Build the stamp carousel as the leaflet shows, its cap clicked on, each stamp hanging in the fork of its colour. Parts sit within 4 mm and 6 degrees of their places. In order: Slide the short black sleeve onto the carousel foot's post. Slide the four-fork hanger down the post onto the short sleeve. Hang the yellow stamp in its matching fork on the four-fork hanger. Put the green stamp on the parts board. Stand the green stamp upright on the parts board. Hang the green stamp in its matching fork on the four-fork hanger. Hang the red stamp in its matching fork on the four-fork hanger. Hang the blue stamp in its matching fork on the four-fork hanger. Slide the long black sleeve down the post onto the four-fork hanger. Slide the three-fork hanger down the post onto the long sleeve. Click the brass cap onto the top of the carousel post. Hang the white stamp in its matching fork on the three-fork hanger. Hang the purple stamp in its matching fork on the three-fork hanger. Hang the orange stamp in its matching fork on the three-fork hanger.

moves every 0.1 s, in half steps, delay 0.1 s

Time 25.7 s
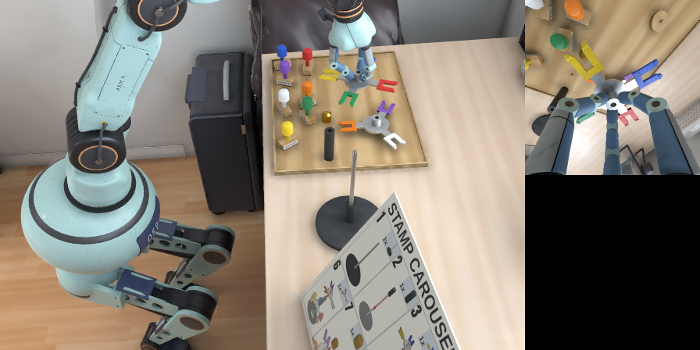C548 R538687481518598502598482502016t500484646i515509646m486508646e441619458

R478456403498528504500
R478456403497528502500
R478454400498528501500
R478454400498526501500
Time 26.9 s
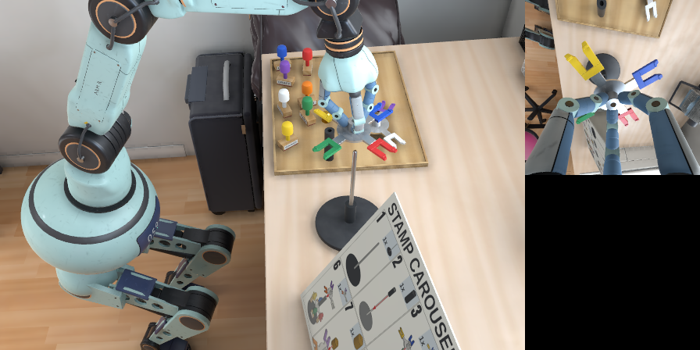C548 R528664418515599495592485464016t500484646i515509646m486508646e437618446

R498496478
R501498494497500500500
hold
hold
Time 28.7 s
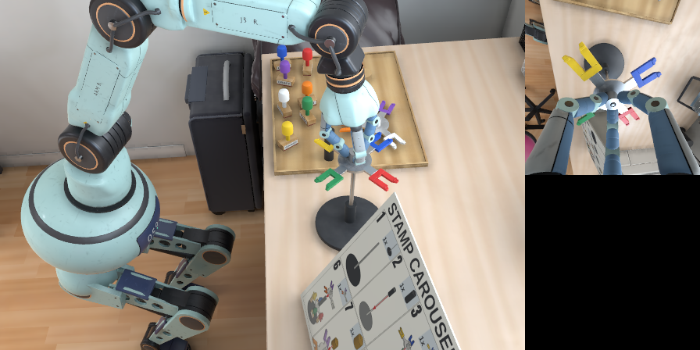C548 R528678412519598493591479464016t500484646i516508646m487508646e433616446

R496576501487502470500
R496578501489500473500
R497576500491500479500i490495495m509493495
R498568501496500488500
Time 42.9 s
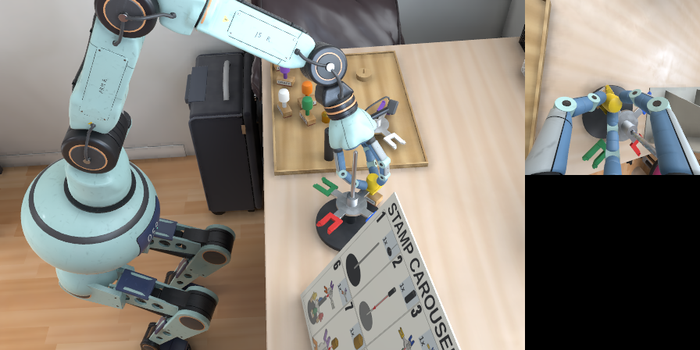C548 R540706423538585464471474408025t500481646i518510647m482511646e437617451

Rt500496500
hold
Rm497501500
hold
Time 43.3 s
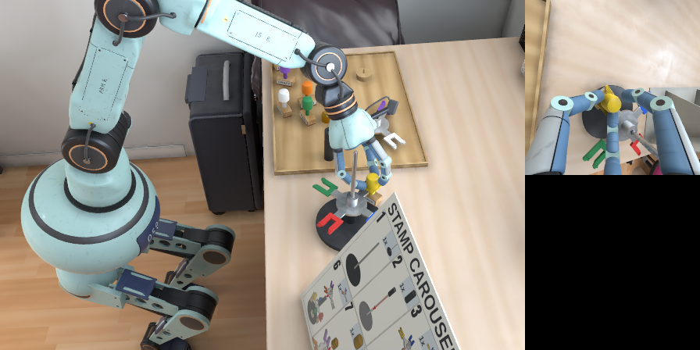C548 R540706423538585464471474408031t500477646i521512646m480512646e437617451

hold
Rm497501501
hold
hold
R497486502t500496500i503502500m494503501
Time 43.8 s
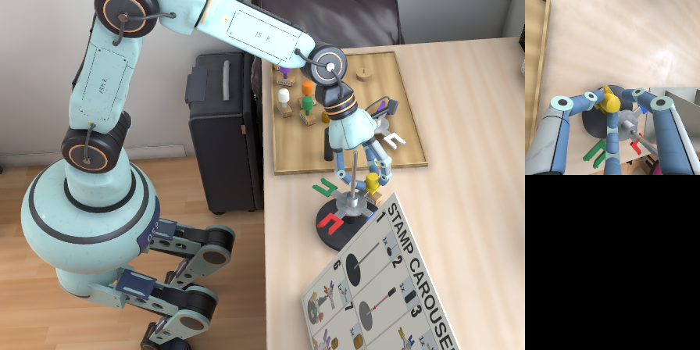C548 R540706423538585464471474408032t500477646i521512646m479512645e437617451

R495472506t500495500i504503500m492504502
R490468513500494500500t500495500m497502501
R486472524500486500500
R476474544502476499500m502499500
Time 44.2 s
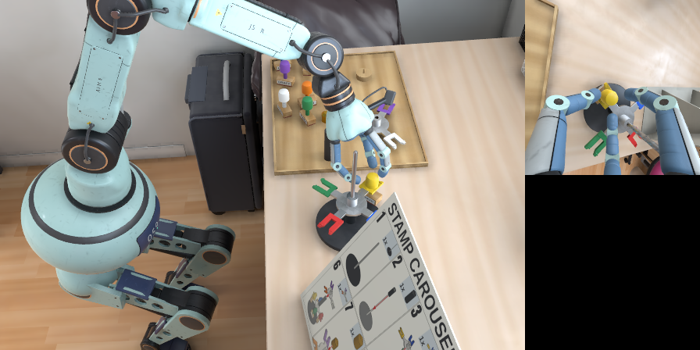C548 R537700426540585466475474407043t500471647i525514647m473515647e432615452

R468476560502468499500
R468480560500464497500
R472486555502462499500
R477490543502462499500
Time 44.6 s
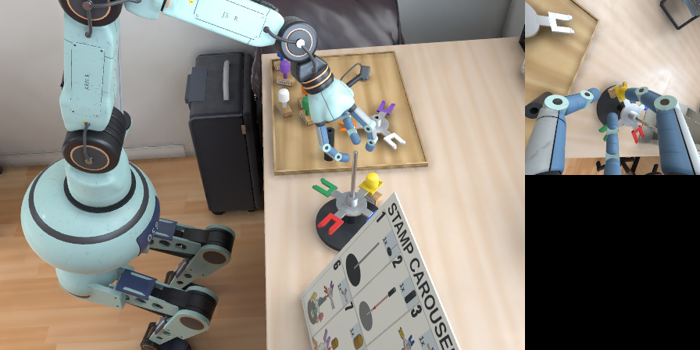C548 R531695439548585477500474403042t500471646i525515647m475514647e420611452

R483492533502462499500
R487496525502462499500
R489496519503462498500
R493498513503462498500
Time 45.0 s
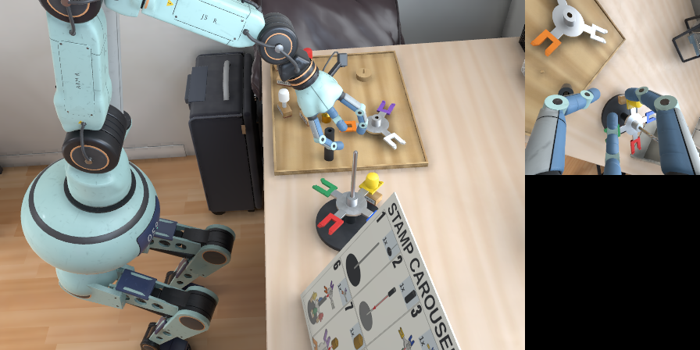C548 R528694446554584492526475407042t500471646i525515647m475514647e414609452

R496498511500462497500
R497498510500460497500
R496498508502460499500
R495498509502460499500
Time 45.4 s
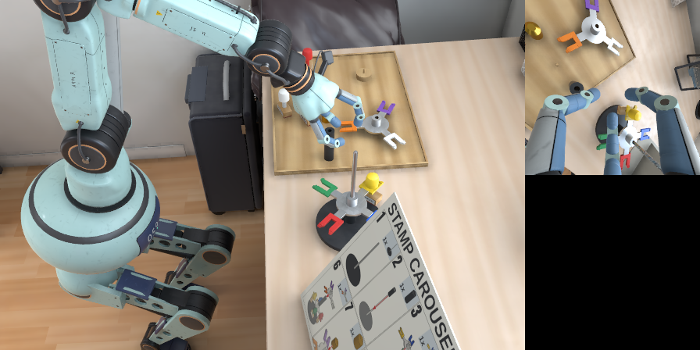C548 R527694448555583509551474418042t500471646i525515647m475514647e413609453

R494500512502462499500
R494500515500462497500
R494498515500460497500
R492498519500460497500
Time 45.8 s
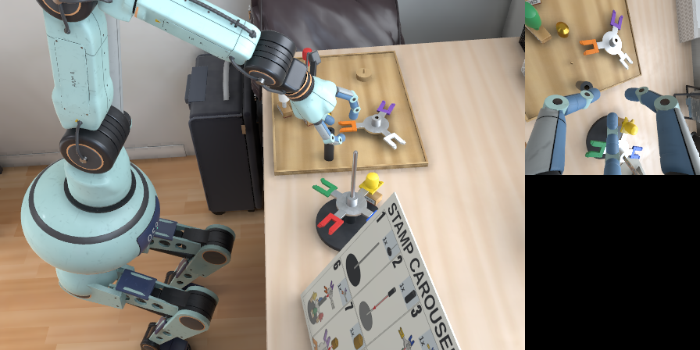C548 R525693451552582524572474436042t500471646i525515647m475514647e415609453

R488500524502462499500
R486500531502462499500
R486502534500462497500
R483504541500462497500
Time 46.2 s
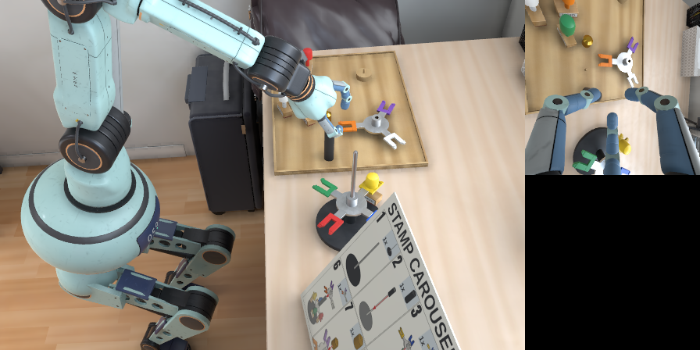C548 R522694458544581538587473459042t500471646i525515647m475514647e417610452

R480506546502462499500
R479508552502462499500
R477512558502462499500
R475518562502462499500
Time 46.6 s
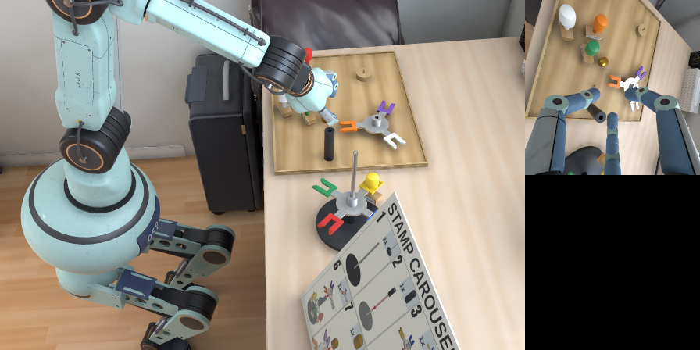C548 R518695470532581549595471485042t500471646i525515647m475514647e419610452

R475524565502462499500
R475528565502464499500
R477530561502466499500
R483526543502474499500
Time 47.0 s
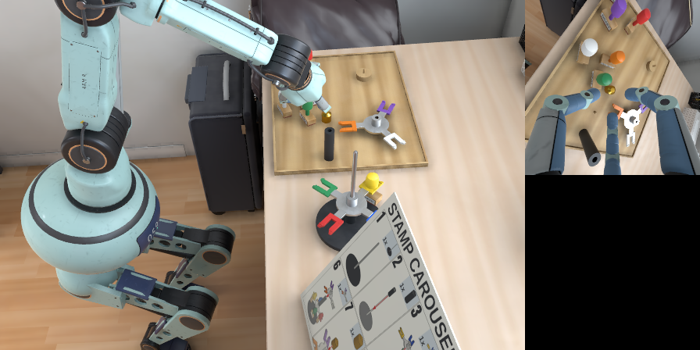C548 R512701484519580557595470510042t500471646i525515647m475514647e423611452

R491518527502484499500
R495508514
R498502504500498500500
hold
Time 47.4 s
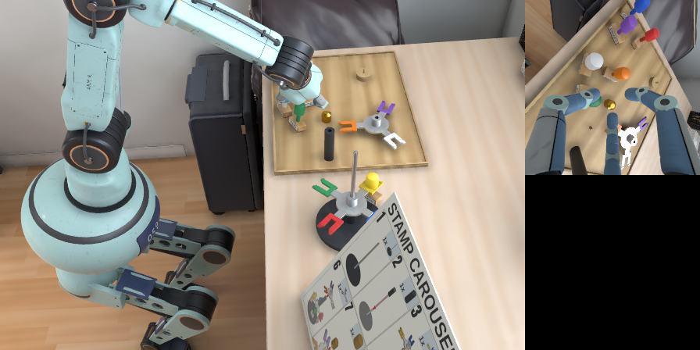C548 R510704488515580558594470517042t500471646i525515647m475514647e425612452

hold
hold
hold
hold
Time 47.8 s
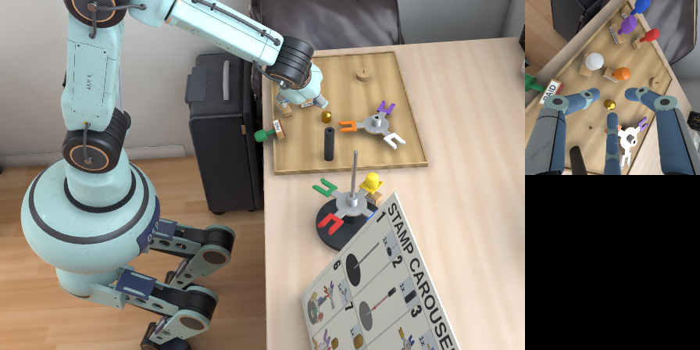C548 R510704488515580558594470517042t500471646i525515647m475514647e425612452

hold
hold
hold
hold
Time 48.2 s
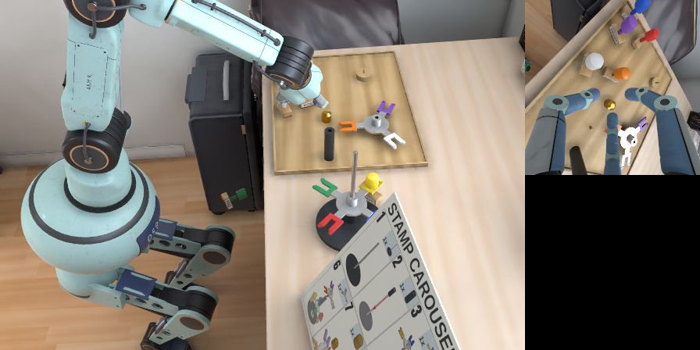C548 R510704488515580558594470517042t500471646i525515647m475514647e425612452

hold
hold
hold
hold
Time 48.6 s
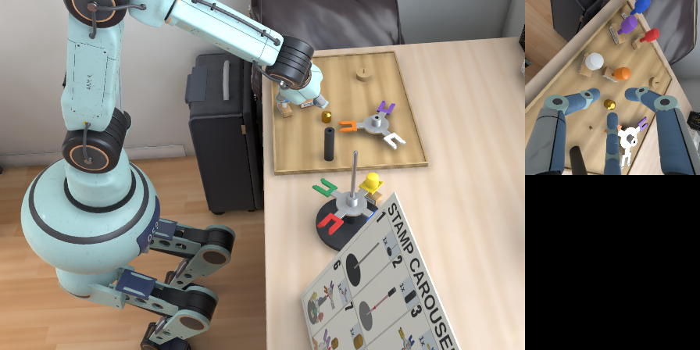C548 R510704488515580558594470517042t500471646i525515647m475514647e425612452

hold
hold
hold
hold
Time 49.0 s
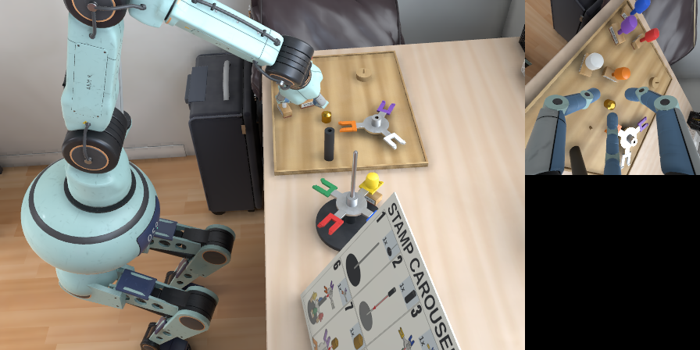C548 R510704488515580558594470517042t500471646i525515647m475514647e425612452

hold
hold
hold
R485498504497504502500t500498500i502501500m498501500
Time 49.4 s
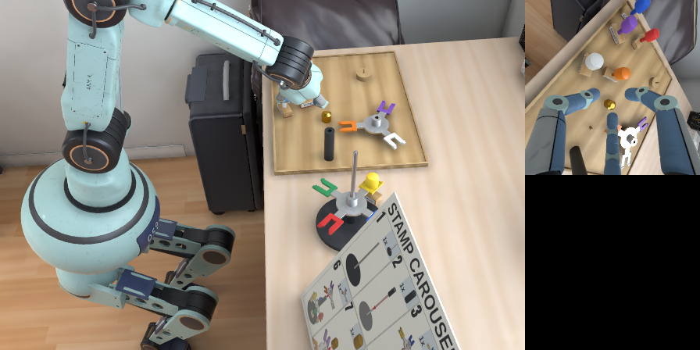C548 R510704488515580558594470517042t500471646i525515647m475514647e425612452

R469494509491508505500
R448490518485514507500
R431488525480520510500
R416488529477524513500
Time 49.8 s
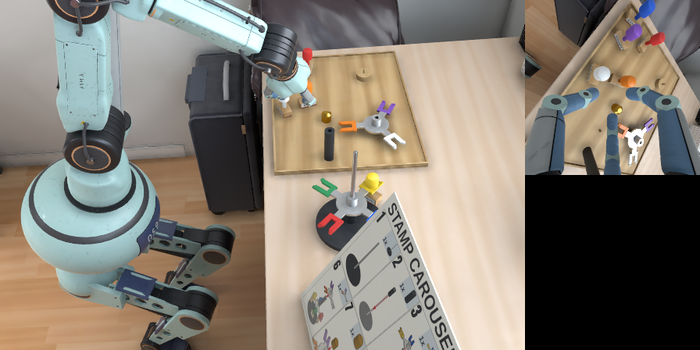C548 R500702491516586548597476510046t500469647i527516647m473515647e413609452

R408490531475526514500
R402492533474526515500
R396492532474526515500
R401494529475524514500
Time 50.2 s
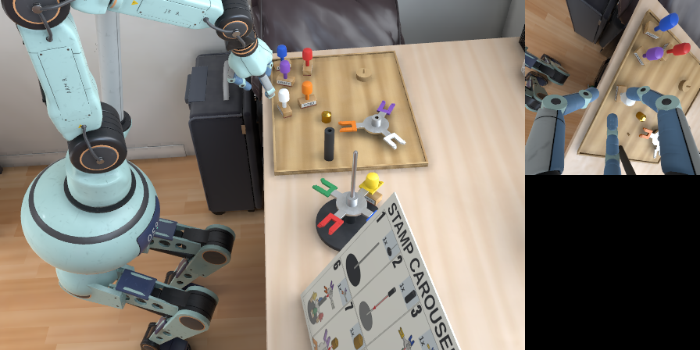C548 R479700497515595528599486495046t500469647i527516647m473515647e398608444

R410496527477522513500
R430498521482518509500
R454500513489512506500
R479500506496506505500
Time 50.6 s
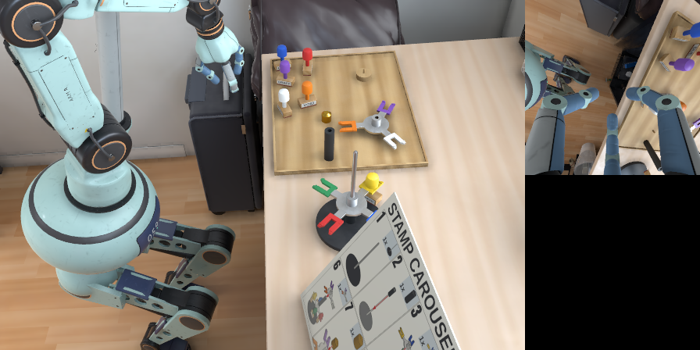C548 R464700502513598514598490483046t500469647i527516647m473515647e398609435

hold
hold
R500500500
hold
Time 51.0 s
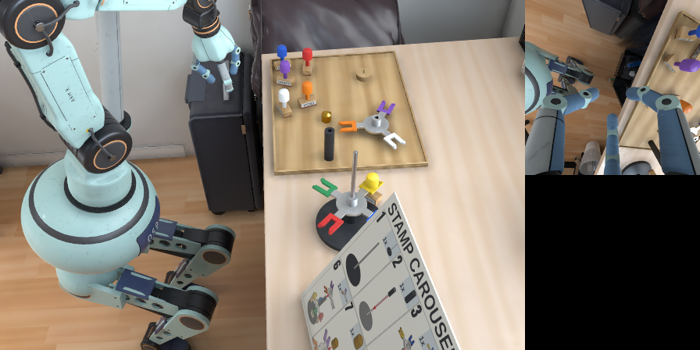C548 R463700502511598514598491482046t500469647i527516647m473515647e398609436

hold
B500500504
B501499516
B502498532
B503498548
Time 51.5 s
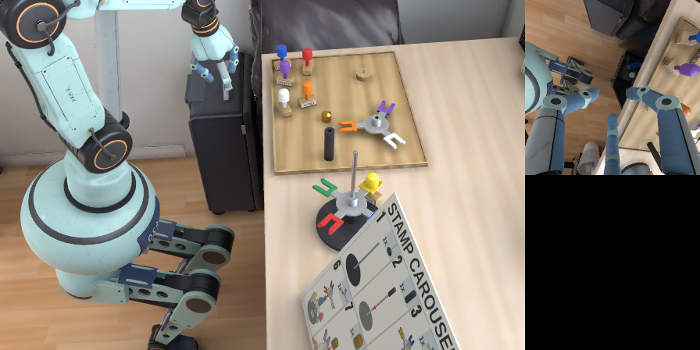C548 R461700504510598514599491487046t500469647i527516647m473515647e399609435

B503498560
B504498567
B504497568
B504497564
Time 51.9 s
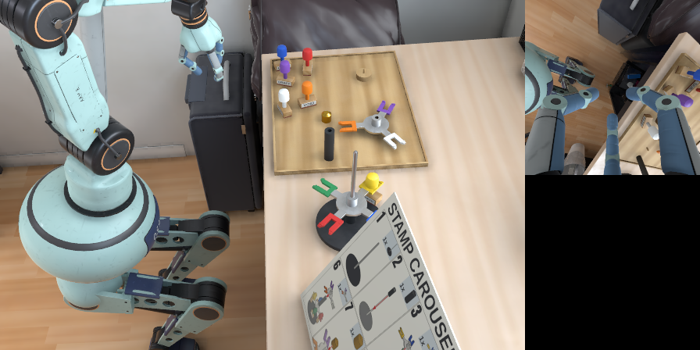C548 R453700513508598516600491504046t500469647i527516647m473515647e403609435

B503498556
B502499544
B502499528
hold
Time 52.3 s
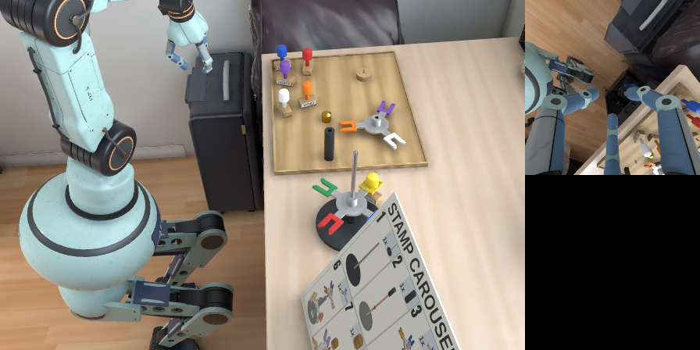C548 R444700520505598517598491520046t500469647i527516647m473515647e408609435

hold
hold
hold
hold
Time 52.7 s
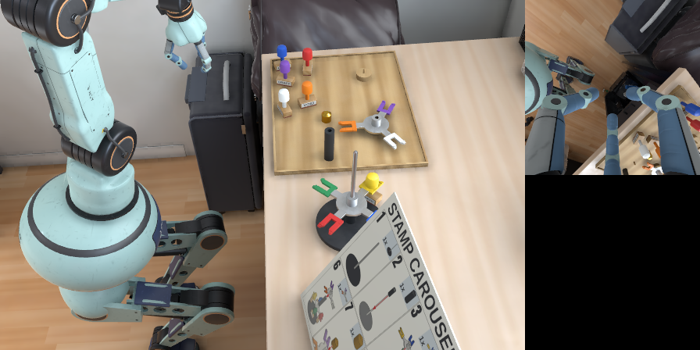C548 R445700520505598517598491520046t500469647i527516647m473515647e408609435

R498514504497498500500t500493500i506503500m494504500
R495534509496496501500t500492500i507504500m493504500
R489560516490492503500
R488582520487486503500
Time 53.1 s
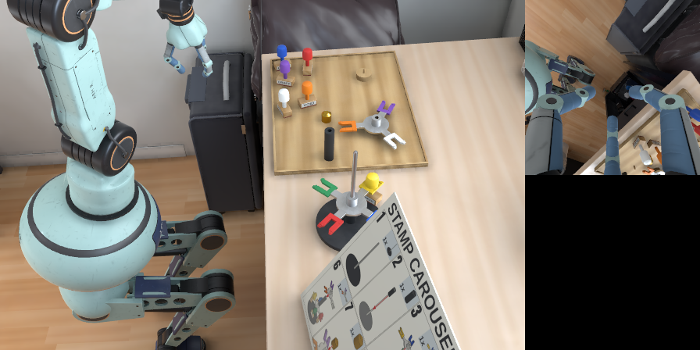C548 R444705521504599514597492522058t500463647i532518647m468518647e410609437

R486598524487482503500
R486602521487480503500
R486604518490478503500
R488606517493474501500
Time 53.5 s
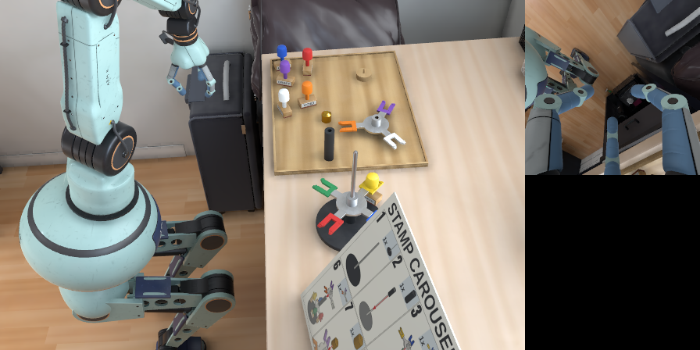C548 R440729526501600503593498538062t500461647i534520647m466519647e422610461

R490606513496470501500
R490606510496468501500
R493606508498466501500
R494608505500462500500
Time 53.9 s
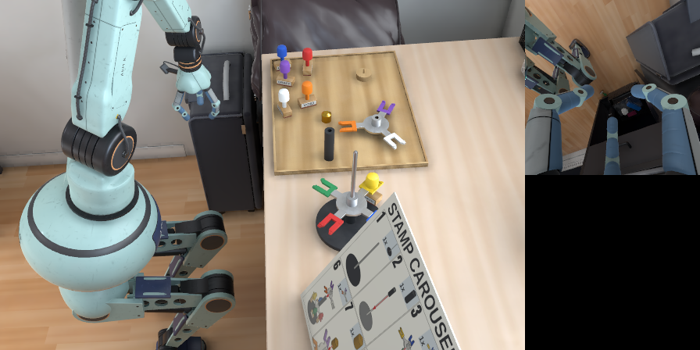C548 R438752529500600499581501559062t500461647i534520647m466519647e431618482

R495606504502462499500
R495606504502464499500
R497604502502468499500
R498604501502472499500
